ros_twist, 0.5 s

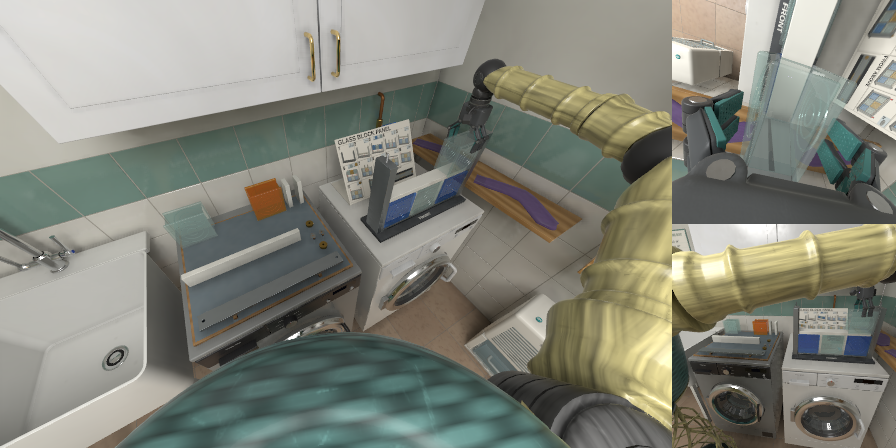R 868 -619 1151, 4 -9 -99, 93 37 0, 102. Base. Head -8 48. Camera 129 -12 1593, 66 -9 -75, -14 -99 0

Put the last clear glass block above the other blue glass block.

twist: {linear: {x: 0.000, y: 0.000, z: 0.012}, angular: {x: 0.00, y: 0.00, z: 0.00}}
gripper: {position: 0.102}
cmd_vel: {linear: {x: 0.000, y: 0.000}, angular: {z: 0.000}}
head: {pan: 0.00, tilt: 0.00}
